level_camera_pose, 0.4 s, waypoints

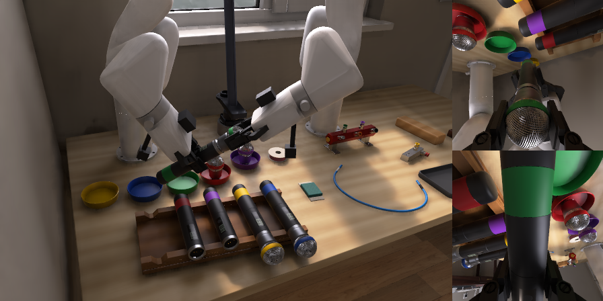R -53 445 691, 55 82 16, -5 -16 99, 34. L 40 378 686, -80 59 5, -14 -10 -99, 46. Camera 585, 2 52 85, 100 -4 0
R487611423555582516495484599034 L510594421420559505486490401046

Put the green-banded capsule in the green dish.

R487611423556581516495484599000 L511594421420559505541561432037
